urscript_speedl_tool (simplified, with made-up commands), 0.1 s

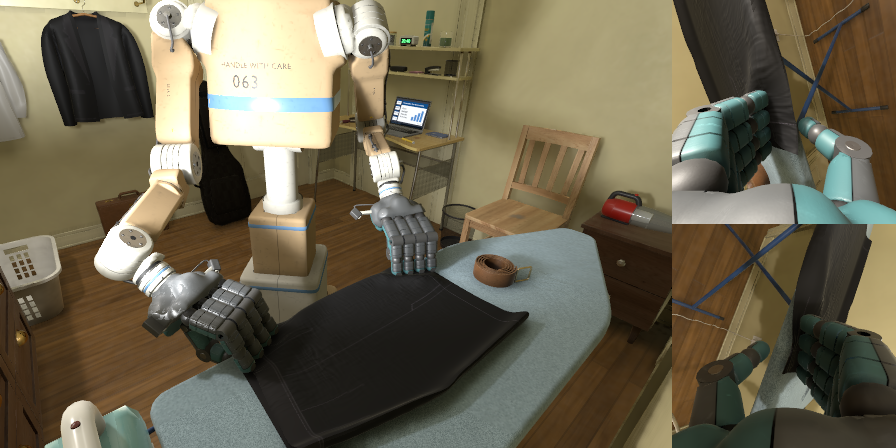R -153 485 463, 77 59 -24, 56 -81 -17, 42, tips 0 -35 180, 43 33 184, 14 33 184, -14 33 184, -43 33 184. L 179 480 726, 18 70 -69, -18 71 68, 42, tips 0 35 180, 43 -32 183, 14 -32 183, -14 -32 183, -43 -32 183. Camera 1359, 1 45 89, 100 -1 0

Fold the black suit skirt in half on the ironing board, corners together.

right: speedl(in_tool([0.000, 0.000, 0.000, 0.00, 0.00, 0.00]), a=5)
right: rq_move(192)
right: set_thumb([0.000, 0.000, 0.000])
right: set_index([0.000, -0.009, 0.000])
right: set_middle([0.000, -0.019, 0.000])
right: set_ring([0.000, -0.019, 0.000])
right: set_little([0.000, -0.020, 0.000])
left: speedl(in_tool([-0.005, 0.003, -0.002, 0.00, 0.00, 0.00]), a=5)
left: rq_move(190)
left: set_thumb([0.000, -0.007, 0.011])
left: set_index([0.000, 0.000, 0.000])
left: set_middle([0.000, 0.000, 0.000])
left: set_ring([0.000, 0.000, 0.000])
left: set_little([0.000, 0.000, 0.000])
